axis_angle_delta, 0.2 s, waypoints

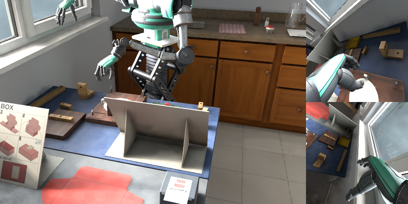R 399 -332 1158, 0 -1 -100, 98 21 0, 96, tips 15 -12 123, 21 106 124, 4 106 125, -13 107 122, -28 104 102. L 446 76 922, 5 -2 -100, -94 33 -6, 42, tips 15 -18 124, 24 -75 125, 6 -76 125, -10 -40 66, -22 -39 59. Base. Camera 1293 1301 1542, -62 -63 -46, -71 70 0

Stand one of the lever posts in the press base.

right position: 0.0 0.0 0.0; rotation: 0.99 -0.09 0.13 0.1; thumb: 0.0 0.0 0.0
left position: 1.4 -5.6 -0.3; rotation: 0.07 0.05 1.00 13.0; gripper: 3.9; thumb: 0.0 -0.2 0.0; index: 0.0 0.1 0.0; middle: 0.0 0.2 0.0; ring: 0.0 0.0 0.0; little: 0.0 0.0 0.0
base: 0.0 0.0 0.0
